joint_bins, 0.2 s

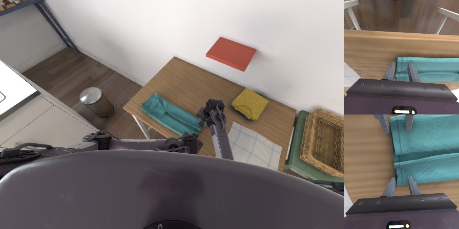R joints -1 -3 -8 94 5 -90 31, 450 -152 26, 3 6 -100, 47 88 7, 34. L joints 24 18 -87 99 4 -71 56, 339 -90 28, 45 -17 -88, 47 88 7, 33. Torso joints 816. Base. Camera 118 6 728, 46 5 -88, 10 -99 0

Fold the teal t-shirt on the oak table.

126 125 132 126 127 134 125 79 131 126 123 124 131 128 129 78 128 128 128 128
